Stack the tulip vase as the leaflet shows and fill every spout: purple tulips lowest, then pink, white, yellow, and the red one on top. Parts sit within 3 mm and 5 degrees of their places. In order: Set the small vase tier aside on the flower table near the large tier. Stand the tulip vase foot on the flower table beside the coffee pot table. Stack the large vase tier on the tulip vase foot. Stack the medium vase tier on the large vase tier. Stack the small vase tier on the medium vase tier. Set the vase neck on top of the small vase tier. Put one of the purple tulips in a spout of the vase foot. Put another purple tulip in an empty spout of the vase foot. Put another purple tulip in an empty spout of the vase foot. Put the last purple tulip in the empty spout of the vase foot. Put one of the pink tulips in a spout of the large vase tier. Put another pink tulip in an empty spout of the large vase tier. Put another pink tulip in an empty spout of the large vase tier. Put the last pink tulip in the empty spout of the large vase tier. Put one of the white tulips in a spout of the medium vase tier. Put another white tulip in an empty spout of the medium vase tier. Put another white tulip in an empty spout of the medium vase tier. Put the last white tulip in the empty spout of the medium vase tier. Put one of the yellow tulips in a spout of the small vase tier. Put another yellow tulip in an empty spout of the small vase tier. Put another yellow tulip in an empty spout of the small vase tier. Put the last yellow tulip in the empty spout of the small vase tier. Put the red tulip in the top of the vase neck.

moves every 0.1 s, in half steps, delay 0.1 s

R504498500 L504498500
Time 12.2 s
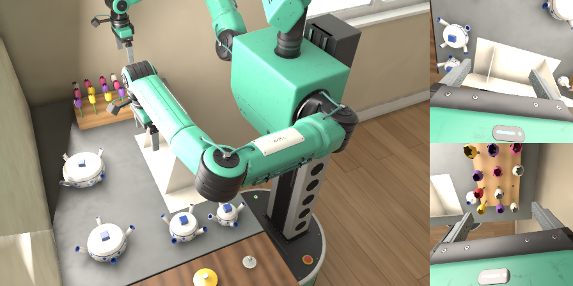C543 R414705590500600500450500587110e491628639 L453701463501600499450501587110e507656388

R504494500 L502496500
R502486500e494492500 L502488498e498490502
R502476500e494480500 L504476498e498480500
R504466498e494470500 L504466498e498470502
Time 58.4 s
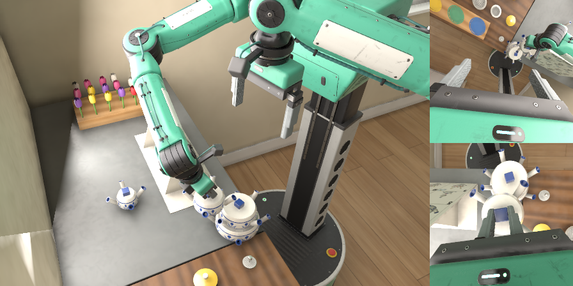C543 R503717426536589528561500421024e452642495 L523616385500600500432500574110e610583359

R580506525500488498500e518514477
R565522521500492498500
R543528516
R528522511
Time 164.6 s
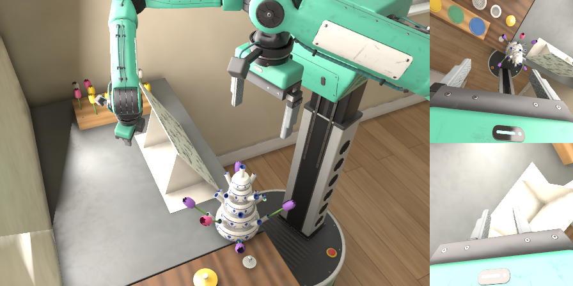C543 R434713479487593535526469592041e436623542 L523616385500600500432500574110e610583359

R443504596497512514500e509496586
R443504596497512514500e513494587
R442504597495512511500e516496580
R444504598495512511500e520496581
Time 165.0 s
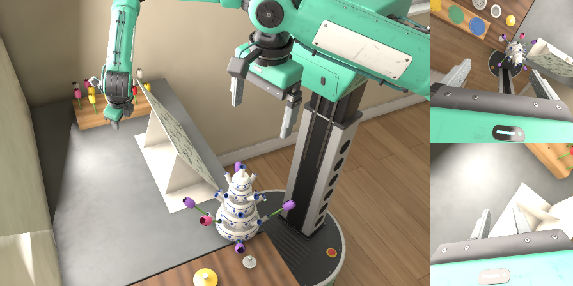C543 R421714499482592534537475589041e438621562 L523616385500600500432500574110e610583359

R444506598495510511500
R445508596495510511500
R445508596495510511500
R447510596495510511500
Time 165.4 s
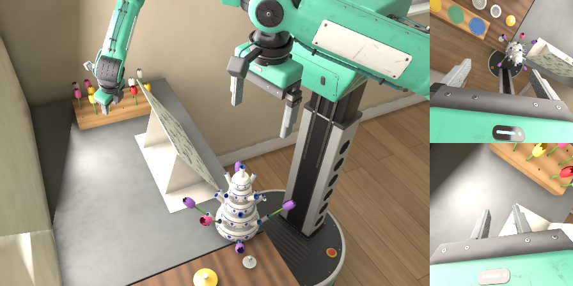C543 R409716520477592532546481587041e444621581 L522616385500600500432500574110e610583359

R447510596495510511500e527498553
R447510596496510509500
R446512598496510509500
R449514597496508509500
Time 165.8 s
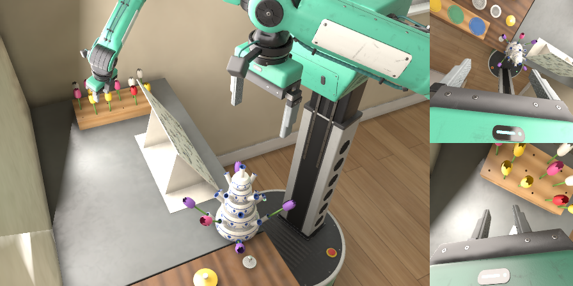C543 R397718541473591530553488584041e450621594 L522616385500600500432500574110e610583359

R449514597496508509500
R449516597496508507500
R451518595496506507500
R454520590499504506500
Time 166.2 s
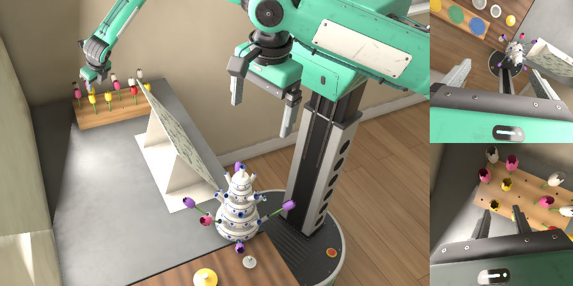C543 R385723562470591529558493581041e456622603 L522616385500600500432500574110e610583359

R458518583499504504500
R466514566499502504500
R478510548e497498497
R489506528
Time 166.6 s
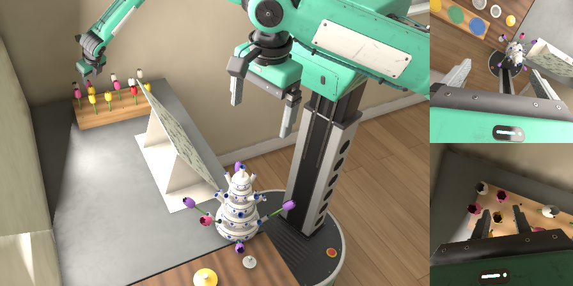C543 R376727578468590529560495580041e458623605 L522616385500600500432500574110e610583359

hold
R501498502
hold
hold
hold
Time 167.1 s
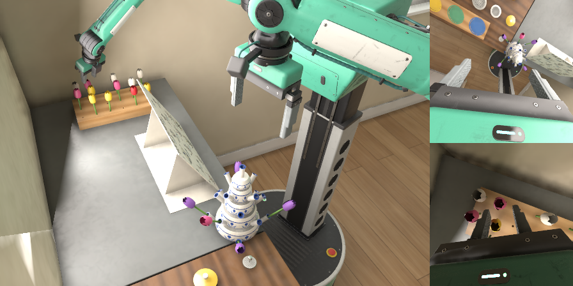C543 R375728581468590529560495580041e457623605 L522616385500600500432500574110e610583359

hold
R505496495
hold
hold
hold
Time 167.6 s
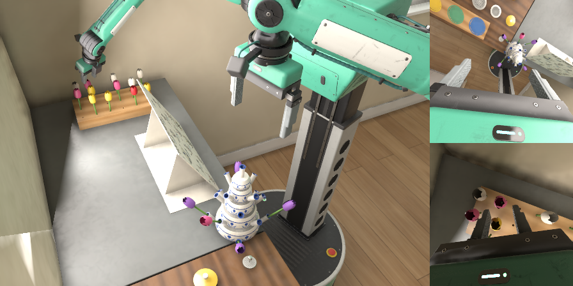C543 R375728580468590529560495580041e457623605 L522616385500600500432500574110e610583359

R494510507
R489524512498500500497
R486534515
R486538515
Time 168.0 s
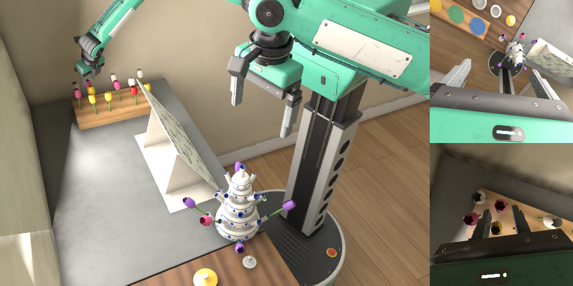C543 R373731582468591528560496580038e456624603 L522616385500600500432500574110e610583359

R487536513500500502497
R489530510
R494524509500500502497
R496520507
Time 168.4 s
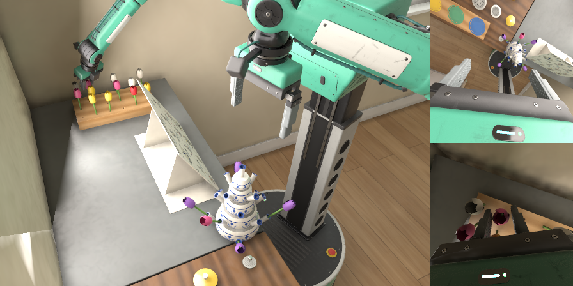C543 R370739585468590528560496580032e453627598 L522616385500600500432500574110e610583359

R499510506500500500497
hold
R502496499500500500497
hold
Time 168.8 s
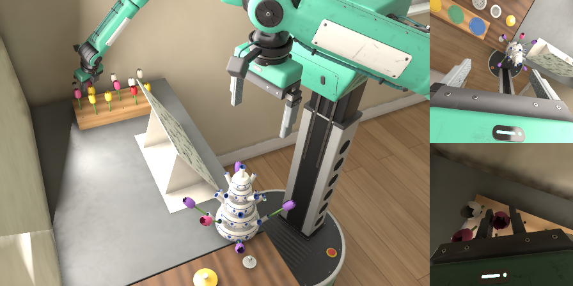C543 R369742586468591528560496580028e452629596 L522616385500600500432500574110e610583359

hold
hold
R502494499500500500497
R502478499500500500496
R504460499500500500509
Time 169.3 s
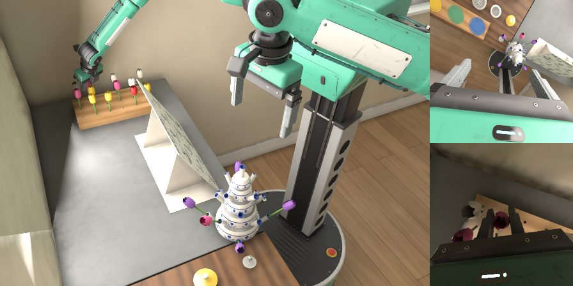C543 R369741585468591528560496580026e452629595 L522616385500600500432500574110e610583359

R504440499500500500497
R507428497500500500496
R521418499498498500509
R542416497497498497497
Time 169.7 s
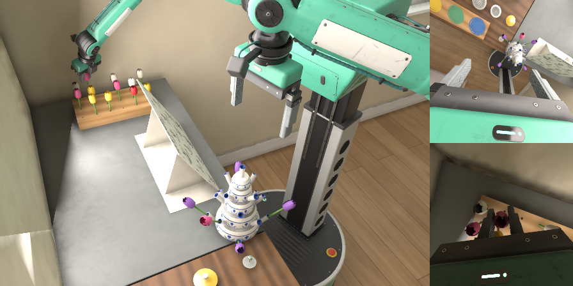C543 R370729585468591528560496580023e455625602 L522616385500600500432500574110e610583359

R563418492495496497500
R576422481493494494500
R580426463492492492496
R576432446492492492509
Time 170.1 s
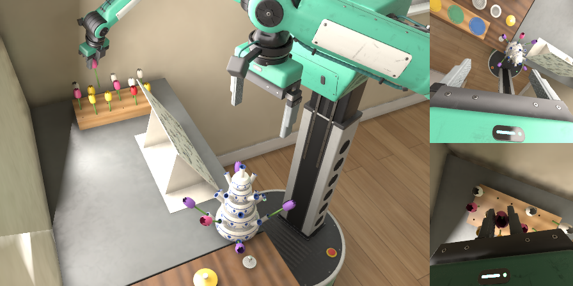C543 R383712582470593523557498582023e468621616 L523616385500600500432500574110e610583359

R570440430492492492500
R562446418490492491497
R558448411490494491509
R556450408492494492500
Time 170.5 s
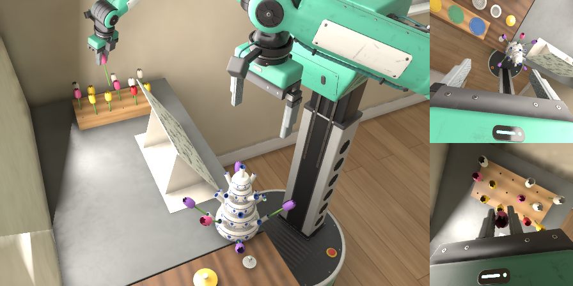C543 R397699567474595515552501585023e475620622 L522616385500600500432500574110e609583359

R555454406491492494500
R553454406489492493500
R552454407489492493500
R555454406489492493500
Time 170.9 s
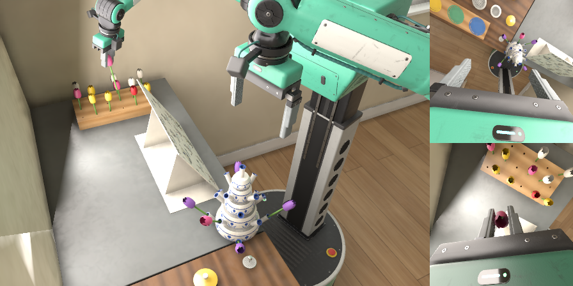C543 R408689547478597507548504588023e472619620 L522616385500600500432500574110e609583359

R557456406489492493500
R557458406489492493500
R559460407489490493500
R563462408489490493500
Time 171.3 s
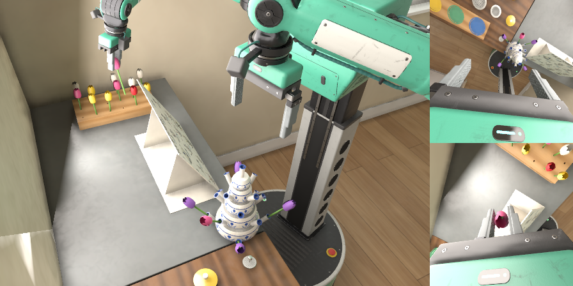C543 R419680527482598498543509590023e466619615 L522616385500600500432500574110e609583359

R564464410489492493500e461490456
R566466411489492493500e460486452 Le498496501
R568472409489492493500e458486449
R570476410489492495500e459488447
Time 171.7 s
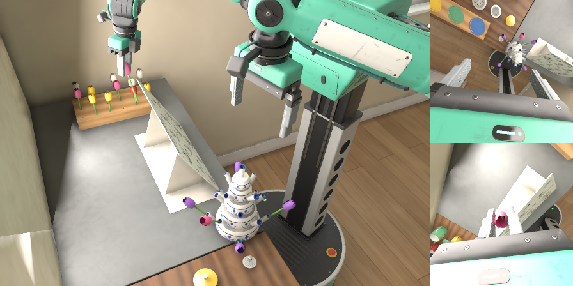C543 R432673508487599490537514592023e459617607 L522616385500600500432500574110e610582359

R572480410489490495500
R574486411487490495500
R576496411487492495500
R576504413487492495500e461492427
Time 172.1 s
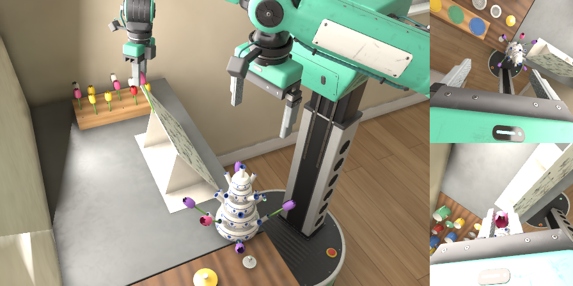C543 R447670489491598481532521592023e450615594 L522616385500600500432500574110e610582359

R575512415489492495500e462494417
R575522417489492495500e465502414
R578536422489492495500e468512417
R576546431488492497500e475520420 Le496504501
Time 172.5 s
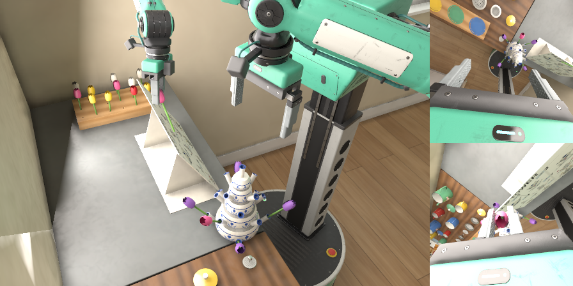C543 R463674470496596473527527592023e442614577 L522616385500600500432500574110e610582359

R573558443488492497500e480530428
R571570453488492497500
R565582468488494497500
R560588481490494498500
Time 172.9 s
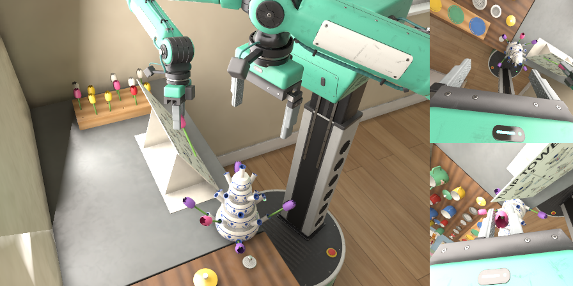C543 R479688458500594465523534591023e438620561 L523616385500600500432500574110e610583359

R555596494492496498500e501564471
R549596503492496498500e507564479
R542590514e507554489
R535578518
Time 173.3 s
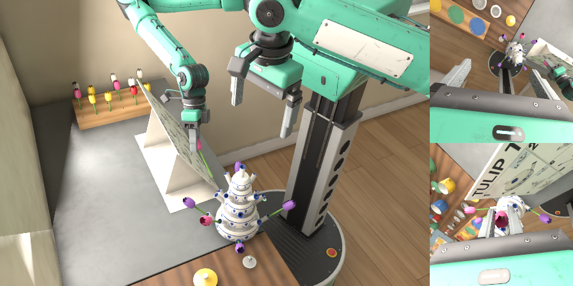C543 R490709457503592460520539590023e438633555 L523616385500600500432500574110e610582359

R525558516498500500500
R518540512
R506518508
hold
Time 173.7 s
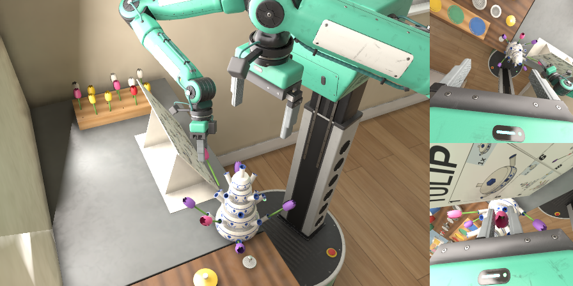C543 R494720460503591459520540589023e440643554 L523616385500600500432500574110e610582359

R501498502
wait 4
R500500502
hold
hold
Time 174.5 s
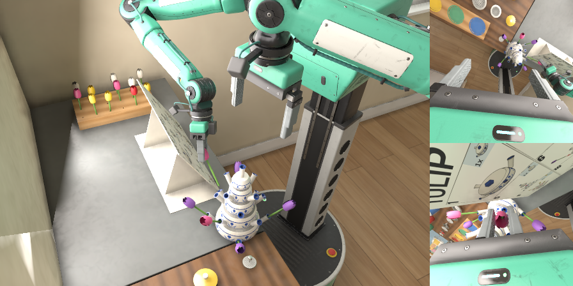C543 R494721460503591459520540590023e440643555 L523616385500600500432500574110e610582359

hold
R503508497502500500500
R504518491504498501500
R509522490
R511520488
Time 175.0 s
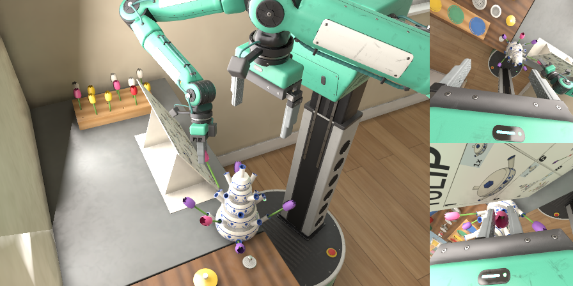C543 R494723459503592460520538590023e440644553 L523616385500600500432500574110e610582359

R513520489e502512476
R513520489
R513520489
R514520491
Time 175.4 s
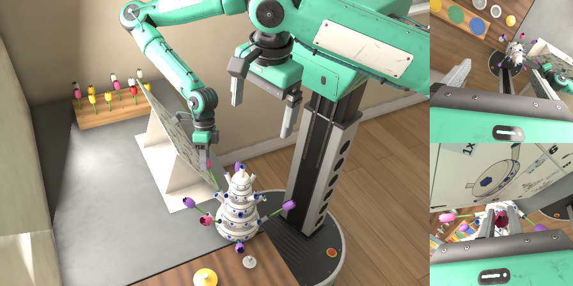C543 R496727456503592460519538590023e441647548 L523616385500600500432500574110e610582359

R512520491
R511518490
R508510494
R506504499500500500509
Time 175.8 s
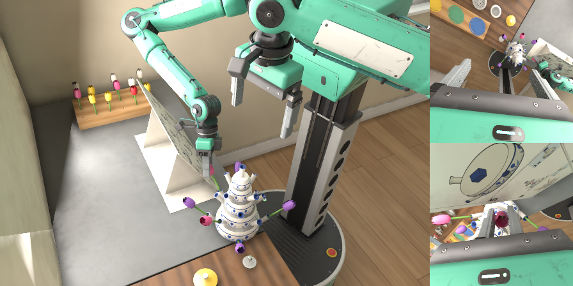C543 R498732454503592461519538590024e442651545 L523616385500600500432500574110e610582359

hold
hold
hold
hold
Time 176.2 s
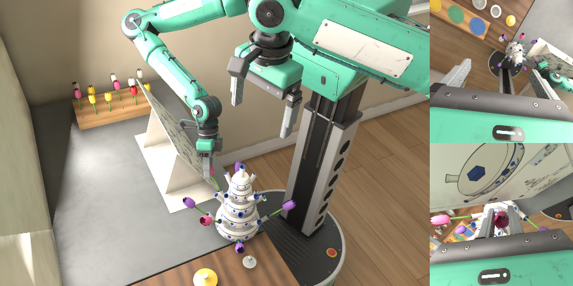C543 R499732454503592461519538590024e442652544 L523616385500600500432500574110e610582359

hold
R502500500500500500524
hold
hold
hold
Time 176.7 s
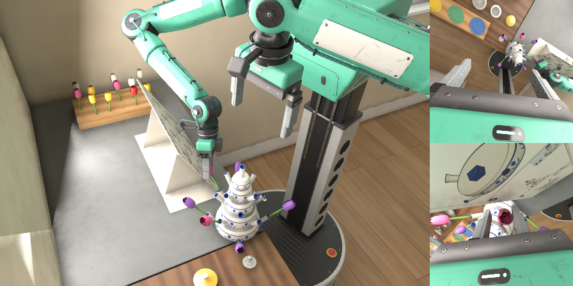C543 R499732454503592461519538590048e442652544 L523616385500600500432500574110e610582359

R503488505
R501472513
R499456520e490470516
R498442524e489462522
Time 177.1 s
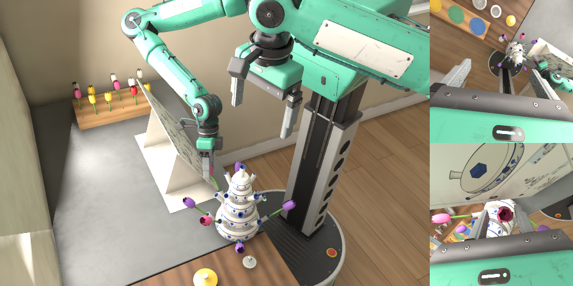C543 R499730455503592461519538590048e442651545 L523616385500600500432500574110e610582359

R487430520e488452526
R469418509501500502500e487438522
R449414498503500505497
R436414491504500507500
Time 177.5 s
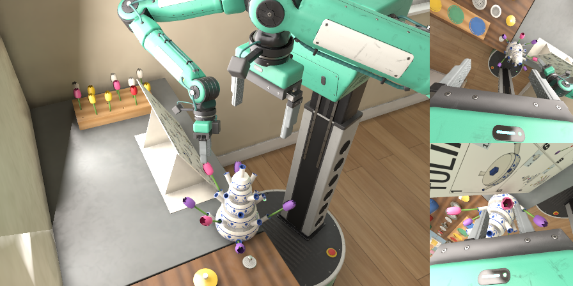C543 R495716458502592461519538590048e439640551 L523616385500600500432500574110e610582359

R425418495506500508500
R419424506506500510497
R415434523508502510500e501442548
R413446546507502512500
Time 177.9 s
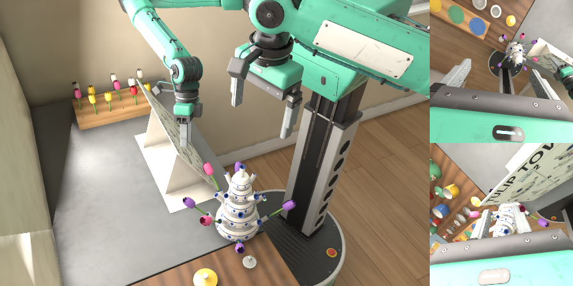C543 R479698457497593464517536592042e438627557 L523616384500600500432500574110e610582359

R416460562507502512500
R417474575509502512500
R420488580509502512500e526486584
R421498584509500512500e530490581
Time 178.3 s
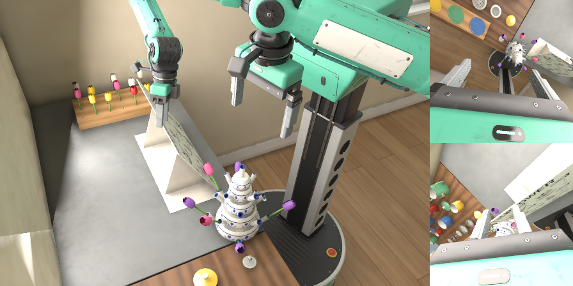C543 R461689469489595470516531594042e441620574 L523616385500600500432500574110e610583359

R423502585509500514500e534496576
R425508585509502514500e537502572
R427512586509502514500e536504566
R426514588511502515500e537504560
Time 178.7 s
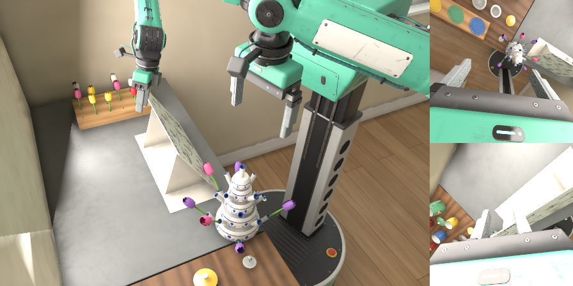C543 R444690487480595476514527595042e449619592 L522616385500600500432500574110e610582359

R426516588509502512500e537504554
R427518586509502512500
R429518586509502514500
R430518588509502514500
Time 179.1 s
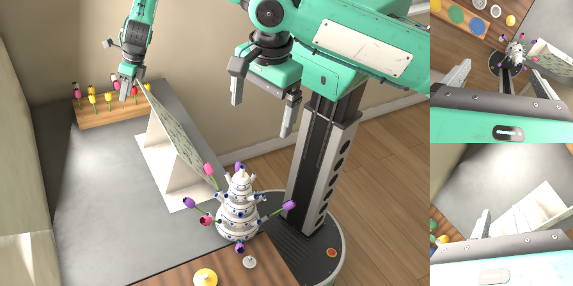C543 R427694506471594483512521597042e457620605 L522616385500600500432500574110e610582359

R430518588509502514500
R433518587509502512500
R433520587509502512500
R431524587509502512500
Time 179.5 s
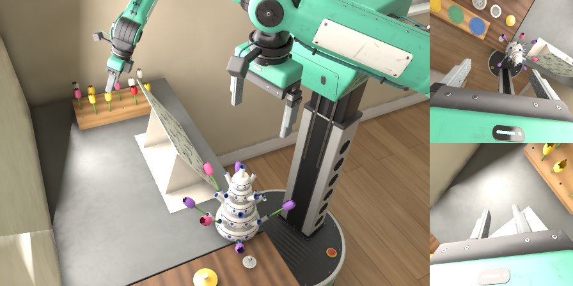C543 R411698525462592490512516598042e465620614 L522616385500600500432500574110e610583359

R431526585509502514500
R431528585509502514500
R433532583509502512500
R432540579507502512500
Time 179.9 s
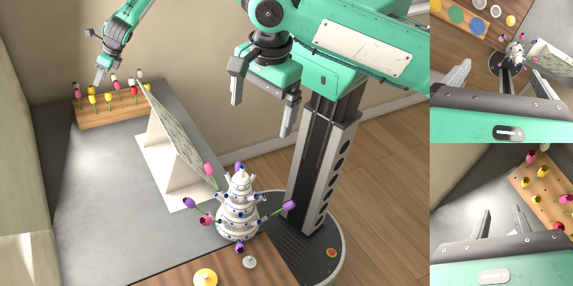C543 R396704543453588496512510599042e469620618 L522616385500600500432500574110e610583359

R434548571507500512500
R436558565507502512500
R440564556508502510500
R447564543506502508500
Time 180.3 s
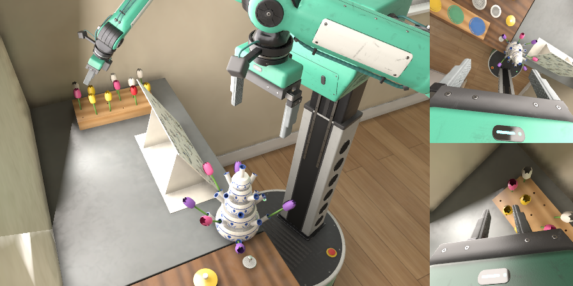C543 R381715559446584502512506599042e467621616 L522616385500600500432500574110e610583359

R460554530503500505500
R473538518e470508468
R487520511
R495506503
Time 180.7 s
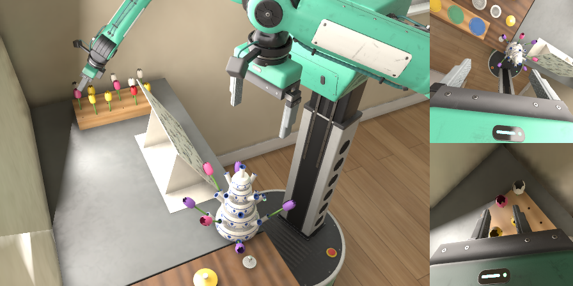C543 R371728567443582504512503599042e461623609 L522616385500600500432500574110e610582359

hold
hold
R504496499
R499502498
R488514499499502498500
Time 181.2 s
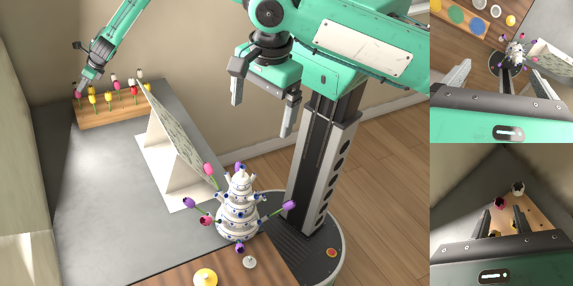C543 R370729567443582504512503599042e460623608 L522616385500600500432500574110e610582359

R480528499497502497497
R475534500
R475534500e471514458
R481528502
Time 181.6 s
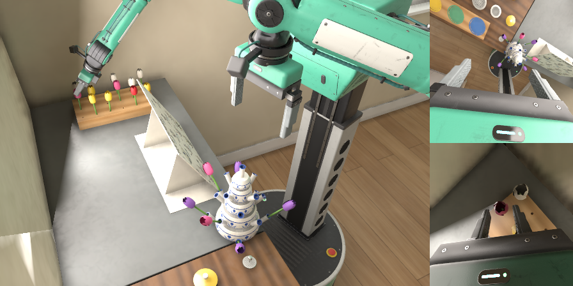C543 R366734567444583503513505599042e456626603 L522616385500600500432500574110e610582359

R483520502500500500500
R489520504500500500497
R494514501
R498504500500500500497
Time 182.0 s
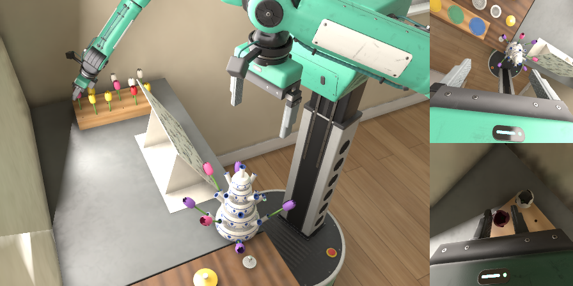C543 R362740567445583503512505599035e452629596 L522616385500600500432500574110e610583359

hold
R504496501500500500497
hold
R504496499500500500497
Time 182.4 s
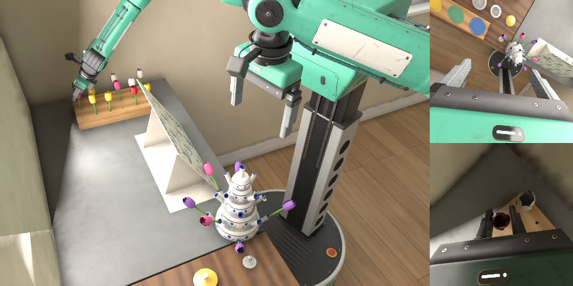C543 R361741567445583503512505599030e451629595 L522616385500600500432500574110e610583359

hold
hold
R502496500500500500497
hold
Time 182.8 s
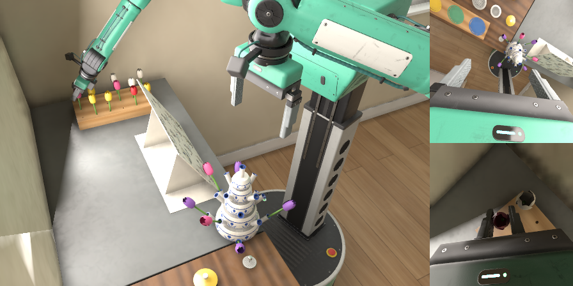C543 R361741567445583503512505599027e451629595 L522616385500600500432500574110e610583359

R502498500500500500496
R504498499500500502509
R504498499500500502497
R504498501500500500496
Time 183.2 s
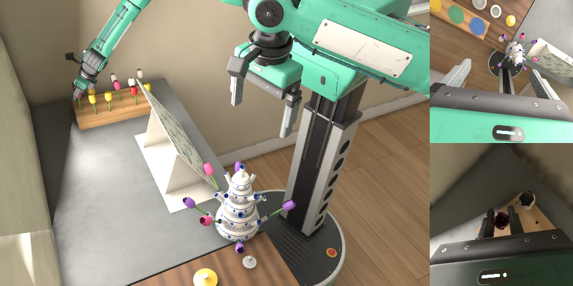C543 R361741567444583503512505599025e451629595 L522616385500600500432500574110e610583359

R502496500500500500509
R502496500500500500497
hold
R504498499502500500509
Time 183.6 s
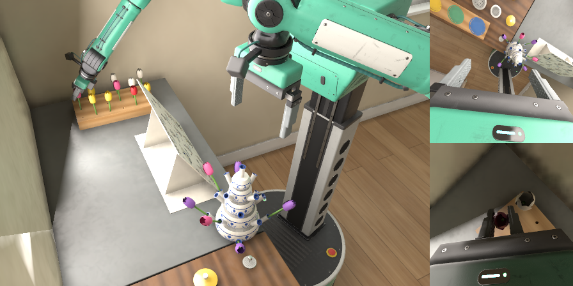C543 R361741567445583502512505599024e451629595 L522616385500600500432500574110e610583359

hold
R504498499500500500500
hold
hold
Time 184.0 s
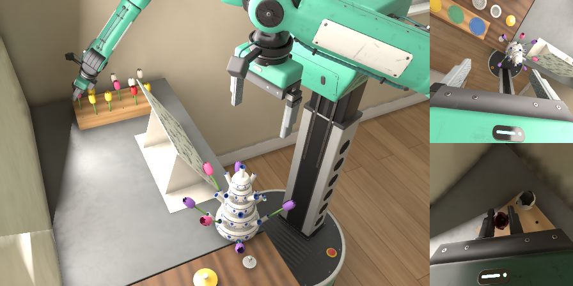C543 R361741567445583503512505599024e451629595 L522616385500600500432500574110e610583359

R503480503
R503460503
R503440503
R506430499
